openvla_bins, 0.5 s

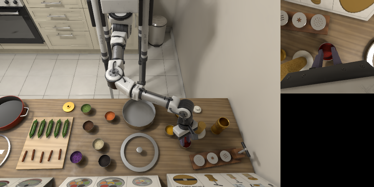R 227 242 852, 16 79 59, -87 39 -29, 27. Base. Camera 883, 2 -56 -83

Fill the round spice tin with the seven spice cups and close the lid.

128 119 115 128 128 128 73 128 128 128
